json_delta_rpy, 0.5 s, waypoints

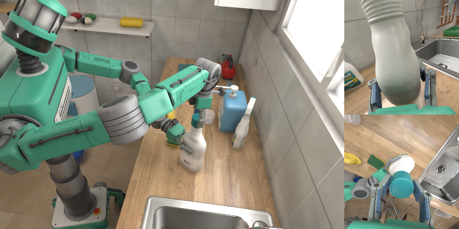R 626 -159 289, 0 0 -100, -2 -100 0, 49. L 628 -164 137, 64 -76 -14, -76 -65 0, 64. Base. Camera 381 -772 875, 17 74 -66, 98 -18 5

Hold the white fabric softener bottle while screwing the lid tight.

{"right": {"position": {"x": -0.7, "y": -0.3, "z": -12.6}, "rotation": {"roll": 0.1, "pitch": 0.0, "yaw": 0.0}, "grip": 0.34}, "left": {"position": {"x": 0.1, "y": 0.0, "z": -0.1}, "rotation": {"roll": 0.0, "pitch": -0.2, "yaw": 0.0}, "grip": 0.47}}
